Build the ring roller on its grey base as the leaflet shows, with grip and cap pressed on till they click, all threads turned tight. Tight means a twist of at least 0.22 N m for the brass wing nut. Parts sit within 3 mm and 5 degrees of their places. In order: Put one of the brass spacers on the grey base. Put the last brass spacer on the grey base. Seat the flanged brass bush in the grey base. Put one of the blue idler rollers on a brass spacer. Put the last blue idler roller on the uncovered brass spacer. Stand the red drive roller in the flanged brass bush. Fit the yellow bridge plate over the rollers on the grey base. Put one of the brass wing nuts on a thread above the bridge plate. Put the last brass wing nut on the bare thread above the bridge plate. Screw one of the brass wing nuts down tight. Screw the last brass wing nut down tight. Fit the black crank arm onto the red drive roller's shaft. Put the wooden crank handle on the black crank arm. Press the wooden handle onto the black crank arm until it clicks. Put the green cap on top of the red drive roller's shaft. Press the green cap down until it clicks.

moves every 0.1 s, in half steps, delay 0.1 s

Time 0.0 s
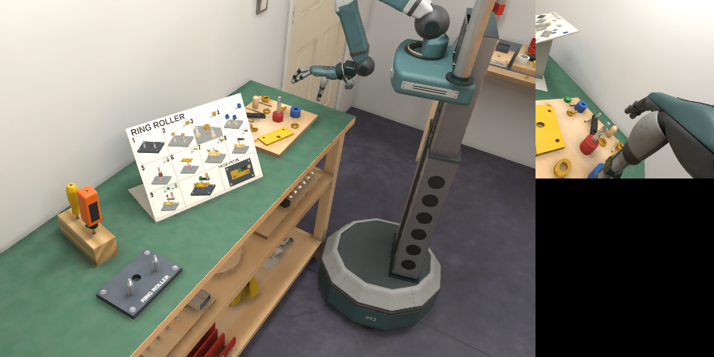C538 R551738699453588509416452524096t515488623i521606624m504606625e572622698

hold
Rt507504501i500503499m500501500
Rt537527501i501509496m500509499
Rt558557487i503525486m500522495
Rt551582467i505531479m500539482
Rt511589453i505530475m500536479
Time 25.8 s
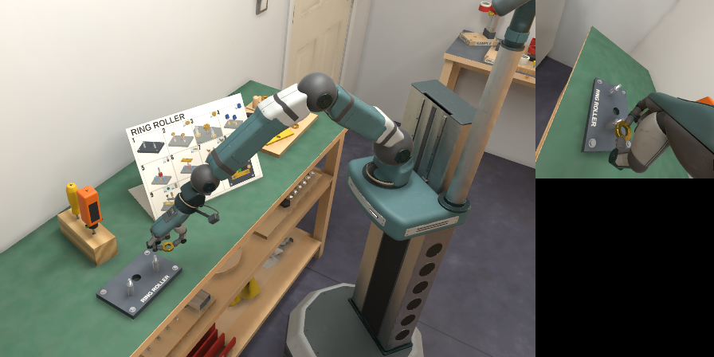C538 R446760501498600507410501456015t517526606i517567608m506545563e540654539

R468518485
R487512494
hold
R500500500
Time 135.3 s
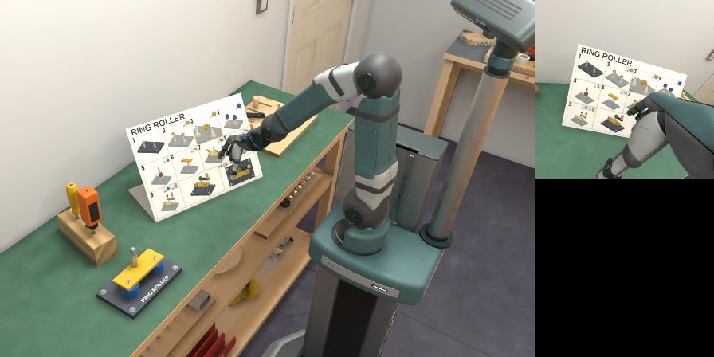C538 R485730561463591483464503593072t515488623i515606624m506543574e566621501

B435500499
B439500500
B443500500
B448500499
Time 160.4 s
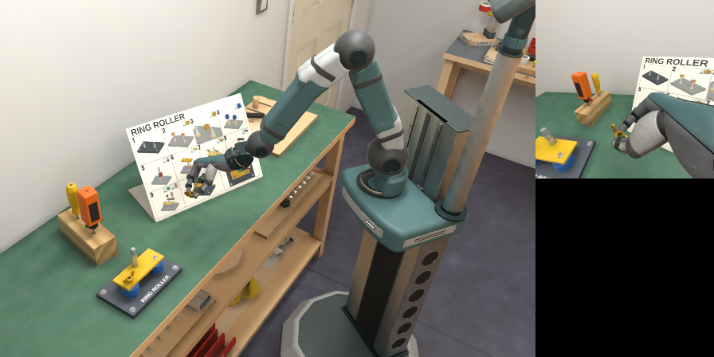C538 R460737532458572445423503563004t515533624i516560626m507545563e560629549

R434556393500480500500
R437556395501482502500
R445556401499484502500
R456552412498486501500
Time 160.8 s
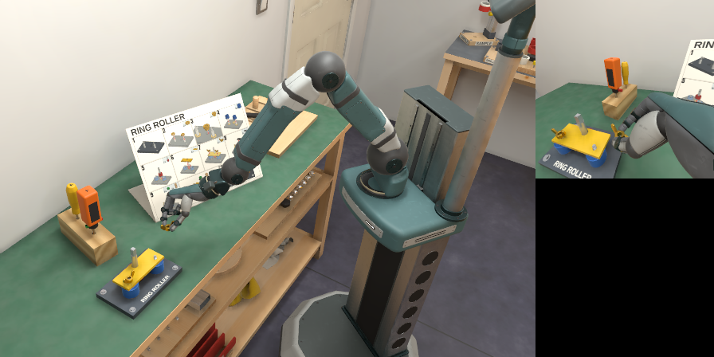C538 R446749510466572440415502552004t515533624i516560626m507545563e543640540

R471544437
R484534465498494501500
R492518486t502508498i501492497m500500499
R497506497t502504499i501495498
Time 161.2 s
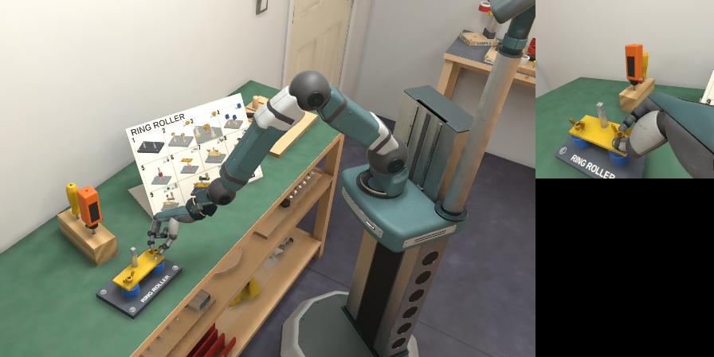C538 R441758499469572438412503547004t515533624i516560626m507545563e535650534

R500500500500500500500i501496499m500499501
Rt501503499m500499503
R499500498
R499502496m500500503
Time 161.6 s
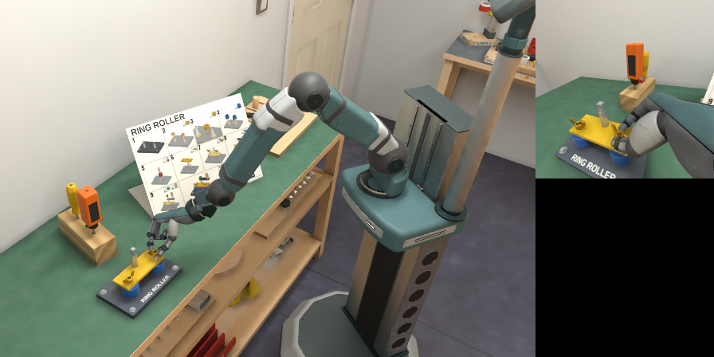C538 R441758499469572438412503547005t516532624i516561626m507544564e534651534

R499504496
R499506498
R500508500
R500508500
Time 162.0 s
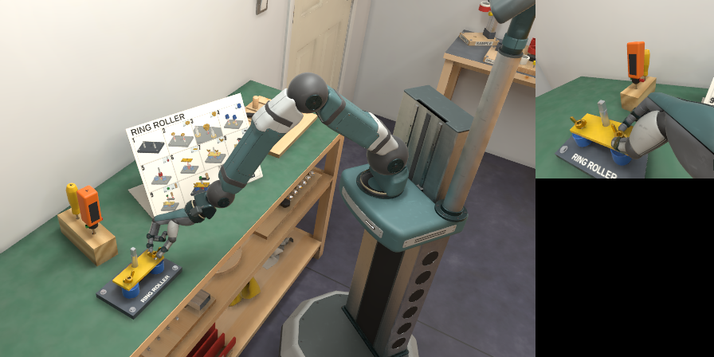C538 R440759498469572438412503547005t516532624i516560626m507544567e534652533

R500508500
R500506500
R500504500
R500502500
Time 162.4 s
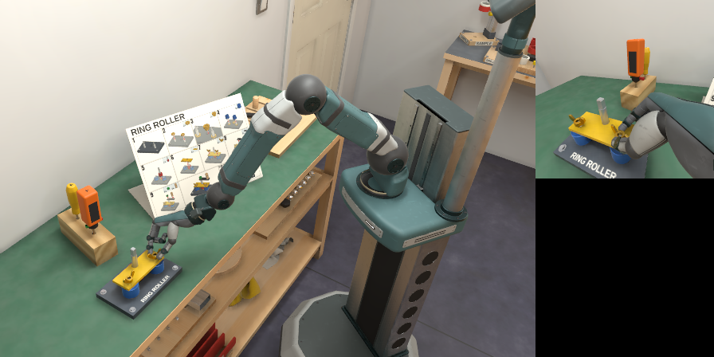C538 R440761498469572438412503547005t516532624i516560626m507544567e533653533

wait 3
Rt500503500i500497499
Rt500501500i500499500
Rt500499500i500501500
Rt500497500i500503500
Rt500495500i500505500
hold
Rt500498500i500504500m500500502
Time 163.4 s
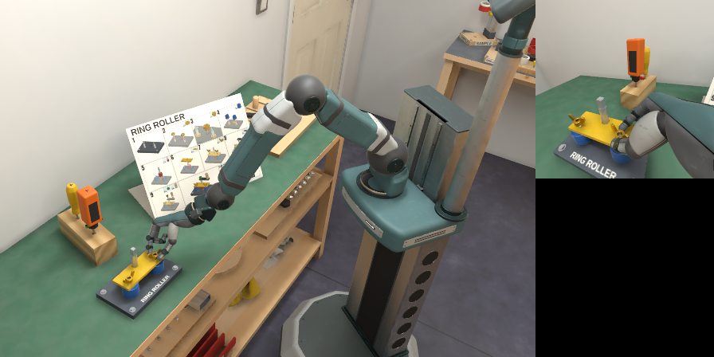C538 R440761498469572438412503547009t516530624i516563626m507545567e533653533

Ri499502500m500498504
Rt499499500
Rm500499504
hold
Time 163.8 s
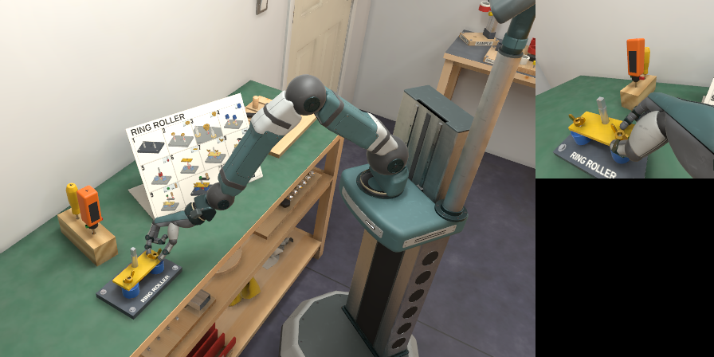C538 R440761498469572438412503547013t515527624i515567626m507543571e533653533

hold
R500498500m499501502
R500486500502498501500
R500474500504496501500
R501474496512490499500m500500501
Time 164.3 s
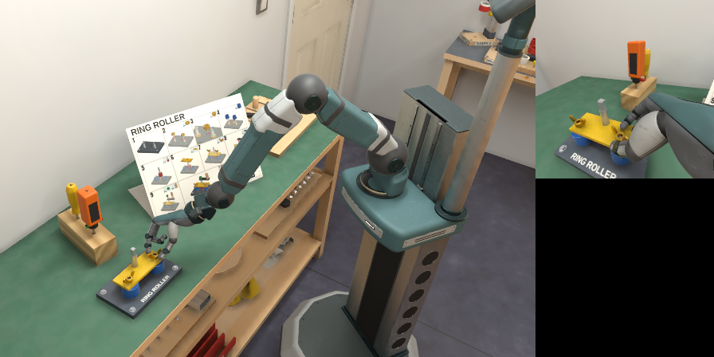C538 R440759498469573438411502546014t515527624i515567626m506543574e533652533

R501482489520484499500
R501486487527478501500
R501490487532472502500
R501492487534470503500
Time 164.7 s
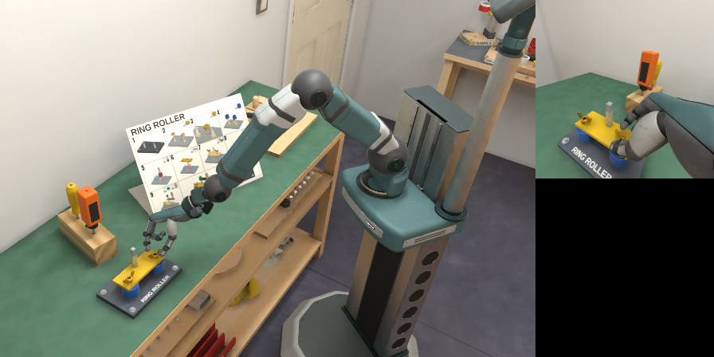C538 R441755496477582448406495533013t515527624i515567626m506543574e536649533

R500494485532470504500
R500496485531470506500
R501496487529470509500
R503498489525474510500
